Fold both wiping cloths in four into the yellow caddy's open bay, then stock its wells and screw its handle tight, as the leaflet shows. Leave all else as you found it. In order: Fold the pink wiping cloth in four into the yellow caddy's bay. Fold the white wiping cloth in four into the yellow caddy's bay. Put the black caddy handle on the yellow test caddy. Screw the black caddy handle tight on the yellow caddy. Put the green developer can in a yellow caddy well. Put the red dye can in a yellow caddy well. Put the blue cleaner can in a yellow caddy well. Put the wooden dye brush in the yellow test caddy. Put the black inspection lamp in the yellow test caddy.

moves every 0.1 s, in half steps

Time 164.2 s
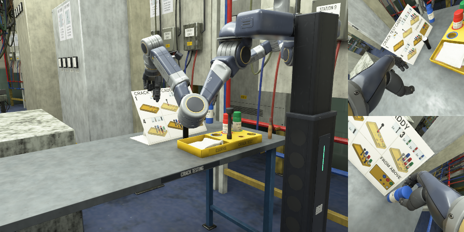C511 R553563656499600500418499557032t516523624i524570625m504570625r490543556l478542551e646478649 L481539541500600500509500400056t515488625i524418625m506418625r490460566l478461559e515542473

R517484401500492500500e503484495
R512484400500494500500e491490497
R508482400498494499500t503542482i497478493e485490498
R505482398498492499500e474490497
R502484399500492500500e462496499
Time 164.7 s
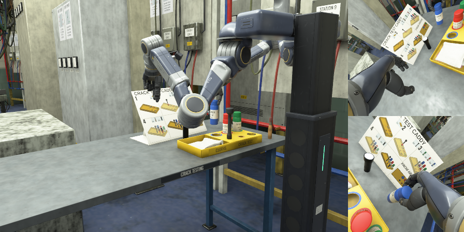C511 R555559629499600500414499551032t515523624i523570625m504570625r490543556l478542551e643475649 L481539541500600500509500400056t515488625i524418625m506418625r490460566l478461559e514542473

R499484398500492500500e451498498
R497484399500494500500e443498496
R498484401500494500500e433500491
R499488404500494500500e430502489
R499498413500494500500e427508486
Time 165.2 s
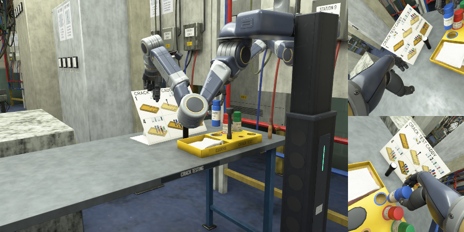C511 R554555602499600500411499546032t515523624i523570625m504570625r490543556l478542551e627475647 L481539541500600500509500400056t515488625i524418625m506418625r490460566l478461559e514542473

R500516435499494498500e438520489
R501534466e460530497
R502534491e479526500
R504518499e492514500
R504504499e498504501
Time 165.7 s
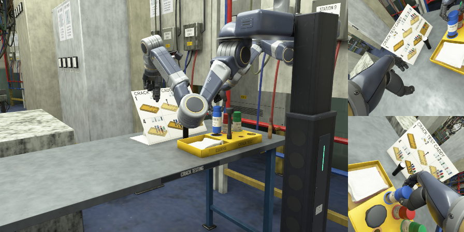C511 R553562596500600500410500544032t515523624i523570625m504570625r490543556l478542551e617480645 L481539541500600500509500400056t515488625i524418625m506418625r490460566l478461559e514542473

hold
hold
R502498499
Rt502542481m502478490
hold
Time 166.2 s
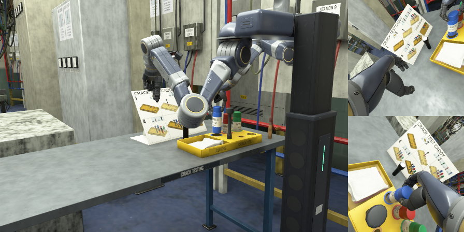C511 R553562595500600500410500544032t514523624i524570625m505570625r490543556l478542551e617480645 L481539541500600500509500400056t515488625i524418625m506418625r490460566l478461559e515542473

hold
hold
R499510496
R496522493t508542482m499477491
R498528494
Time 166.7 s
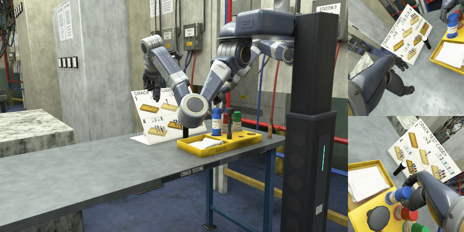C511 R553564595500600500410500544032t510523624i524569625m507571625r490543556l478542551e615483645 L481539541500600500509500400056t515488625i524418625m506418625r490460566l478461559e515542473

R501530498e490522501
R504536499t509542482e489524499
R504538499e489528499
R504524499e497520503
R504508499t509543481m499477490e501510502
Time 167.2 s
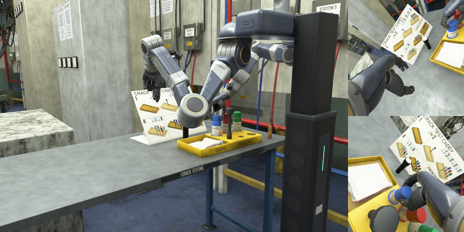C511 R553573595500600500410500544032t512523624i524569625m507571626r490543556l478542551e612489645 L481539541500600500509500400056t515488625i524418625m506418625r490460566l478461559e514542473

hold
hold
R502500499
Re513530509
Rt509543481i497478492e527566515
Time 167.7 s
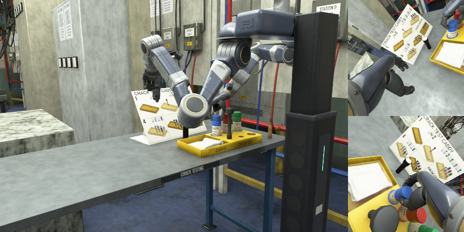C511 R552573595500600500410500544032t513523624i524569625m507571625r490543556l478542551e614492646 L481539541500600500509500400056t515488625i524418625m506418625r490460566l478461559e514542473

Re536582515
Re536586508
R502500499501500502500e536586502
Re534586494
Re531586487
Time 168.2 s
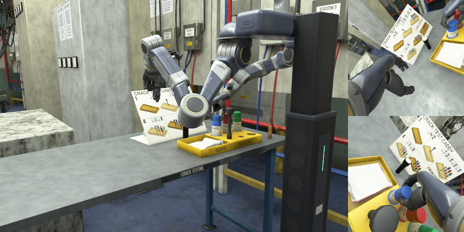C511 R553573595499600500410500544032t514523624i524569625m507570625r490543556l478542551e623515647 L481539541500600500509500400056t515488625i524418625m506418625r490460566l478461559e514542473

Re532584480
Re530582474
R502500499t508543481e528580469
Re526578461
Re525576457
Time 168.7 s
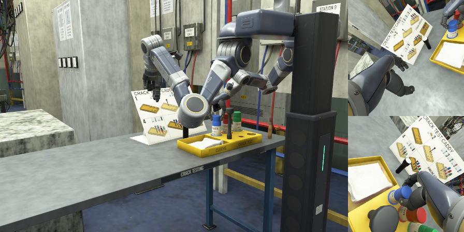C511 R553573595500600500410500544032t516523624i524569625m507570625r490543556l478542551e631537639 L481539541500600500509500400056t515488625i524418625m506418625r490460566l478461559e514541473

Re523572451
Rt507542482i497479492m499479491e520568446
Rt503521494i498489497m499490496e515548458 L516502512501506502500
Rt499500500i499500500m500500501 L540508530501512502500
Rt500498500i500501500m500502500 L560512549503520503500
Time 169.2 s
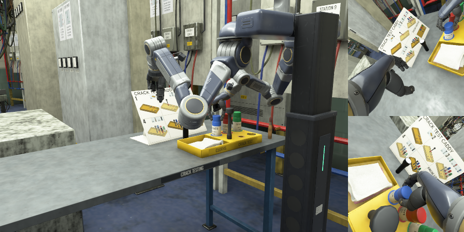C511 R553573595500600500410500544035t515521624i524570625m506571626r490543556l478542551e635551629 L486540545499600500503500400056t515488625i524418625m506418625r490460566l478461559e515543474

Rt500498500i500503500m501503500 L574514561503526503500
R504480501t500497500i500503500m500503500 L582516565503530503500e494518529
R507452502t500492500i500508500m500508500r500498502l500499502 L584516567503530503500e490516528
R527440515t500490500i500511500m500511500r500499504l501497503 L584516567505528503500e487516535
R558444535t500494500i500507500m500508500r500497505l500498505 L584518567505528503500e485514542
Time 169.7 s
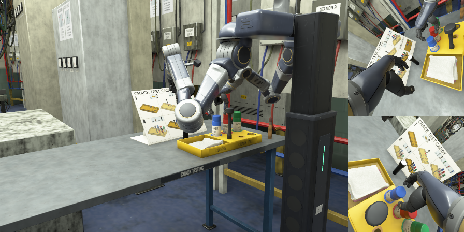C511 R556564597499600500410499544056t515511624i524581625m507582626r490541559l479539554e633548631 L508545563496600504476503403056t515488625i524418625m506418625r490460566l478461559e512548483

R580456551m500502500r500499506l500499503 L584518567504530505500e482510545
R588468557 L586516566504530505500e477508550
R592476556t500501500r500501503l501500502 L586516566505530503500e477506555
R592478556500498500500r500500502 L584516565505530503500
R590478557r500500502 L587518560506528505500
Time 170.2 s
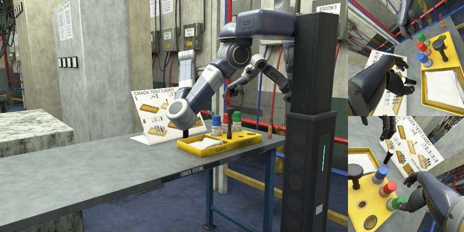C511 R578557611499600500410499544056t515511624i524582625m507582626r490540565l479539558e662547629 L528549580494600508452504412056t515488625i524418625m506418625r490460566l478461559e506549498

R590478557l500500502 L589518555506528505500
R590478557499500498500 L591518548505530503500
R590478557 L594518543505530503500
R590478559 L599518538506530505500e491494576
R588478559 L601518533506530505500
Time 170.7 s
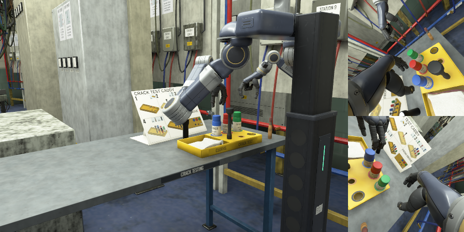C511 R604550629499600500410499543056t515511624i524582625m507582626r490540566l478539559e688546611 L556555595493599514427504432056t515488625i524418625m506418625r490460566l478461559e502549518

R588478557 L602518526505530503500
R590476557501498498500e541482456 L602518520505530503500
R590476557e528488467 L603518516503530503500
R587478555e518492478 L605518515503530503500
R587478555e519486486 L605518515505528503500
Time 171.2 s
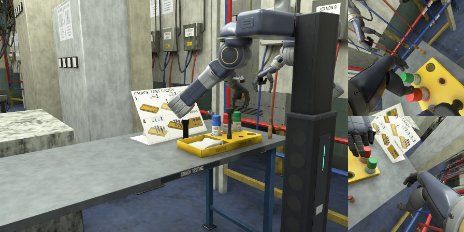C511 R628544645499600500409499542056t515511624i524582625m507582626r490540566l478539559e698543599 L585561600494598518411503455056t515488625i524418625m506418625r490460566l478461559e506547541

R587478555e521476494 L602518514505528503500
R579480550500498500500e520474498 L601516512505530503500
R566482541 L602516514505530503500
R543486525 L602516514505528503500
R517494508 L602518514505528503500
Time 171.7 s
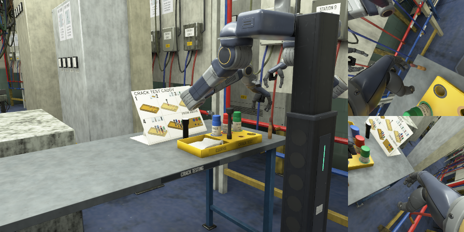C511 R646540656499600500409499541056t515511624i524582625m507582626r490540566l478539559e702538599 L614566605496597523402500481056t515488625i524418625m506418625r490460566l478461559e520543563

L586520510504526501500
L563524508504518501500
R497498497 L535520504502510499500
L513510500
hold
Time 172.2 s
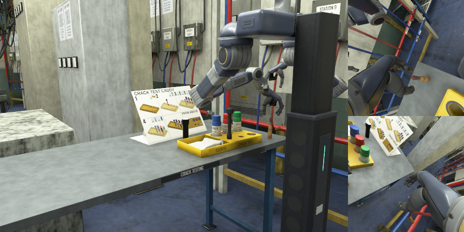C511 R646540656499600500409499541056t515511624i524582625m507582626r490540566l478539559e702538599 L626570607498597525400500493056t515488625i524418625m506418625r490460566l478461559e531542571

L499498498502500499500
hold
hold
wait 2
R497498497
L497500497
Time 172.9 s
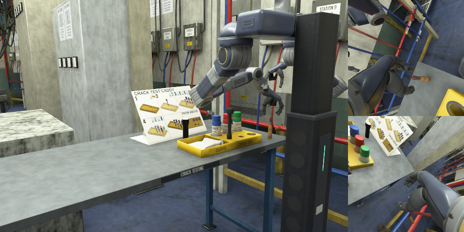C511 R645540656499600500409499542056t515511624i524582625m507582626r490540566l478539559e702538599 L626570607498597526400500493056t515488625i524418625m506418625r490460566l478461559e531542571

R497500497
hold
R499498496 L499498498
Lt500498500i500501500m500501500e497492505
L499508496t500494500i500505500m500505500
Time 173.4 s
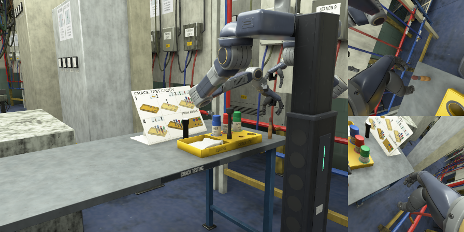C511 R645540656499600500409499541056t515511624i524582625m507582626r490540566l478539559e702538599 L626570607498597526400500493055t515488625i524418625m506418625r490460566l478461559e530541571

L498526494
L498538494t500495500i500505500m500505500
L499542496t500496500i500505500m500505500
L499542498t500496499i500503500m500502500
L499540498t501483496i499509498m500508498r500499498l501500498
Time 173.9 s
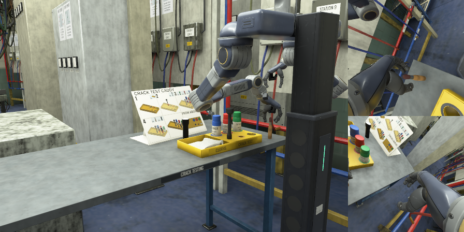C511 R645540656499600500409499541056t515511624i524582625m507582626r490540566l478539559e702538599 L626581606498597525400500493038t515479624i524426625m506426625r490460566l478461559e530546567

L499528496t500494499i500504499m500503499r500499500l501500500
Lt501489498i499507499m500507499r500500498l500500498
Lt499509502i500496501m500497501r500500501l500500501
L499498498
Lt499506502i501498501m500498501
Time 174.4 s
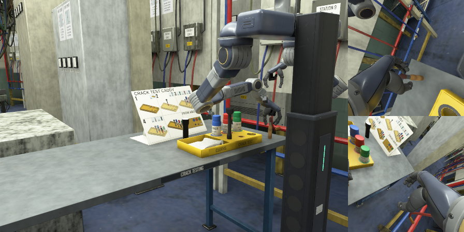C511 R645540656499600500409499542056t515511624i524582625m507582626r490540566l478539559e702538599 L625584606498597526400500493035t515478624i523428625m506428625r490460566l479461559e530547566

Lt500496500i501504500m500504500
Lt500494500m500504500
Lt500494500i500505500m500504500
Lt500496500i500504500m500504500
Lt500496500i500504500m500504500
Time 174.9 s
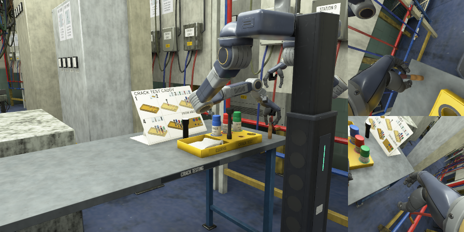C511 R645540656499600500409499542056t515511624i524582625m507582626r490540566l478539559e702538599 L625584606498597526400500493021t515470624i524435625m506434625r490459566l479461559e530547566

Lt500496500i500505500m500504500
Lt500496500i500505500m500504500
Lt500496500i500505500m500504500
Lt500496500i500505500m500504500
Lt500496500i500505500m500504500
